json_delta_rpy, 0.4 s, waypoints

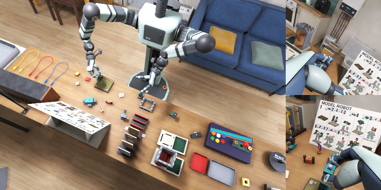R 460 -278 164, 7 61 -79, 99 -12 0, 17, tips 12 23 104, 19 53 105, 5 53 105, -8 36 47. L 493 49 308, 55 -78 -29, -76 -61 22, 81, tips 13 10 103, 18 -89 104, 3 -89 105, -11 -90 102. Base. Camera 959 208 1154, -43 -12 -89, -38 92 6

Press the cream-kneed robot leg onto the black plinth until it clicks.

{"right": {"position": {"x": -16.5, "y": -22.9, "z": -45.0}, "rotation": {"roll": 0.2, "pitch": 0.1, "yaw": 5.8}, "grip": 0.02, "thumb": {"thumb_x": 2.0, "thumb_y": 17.0, "thumb_z": -5.0}, "index": {"index_x": -0.8, "index_y": -7.0, "index_z": -2.1}, "middle": {"middle_x": -0.4, "middle_y": -9.4, "middle_z": -4.1}, "ring": {"ring_x": 0.0, "ring_y": 0.1, "ring_z": 0.0}}, "left": {"position": {"x": -0.2, "y": -1.5, "z": 0.4}}, "base": {"forward": 0.0, "left": -0.1, "turn_left": 0.0}}
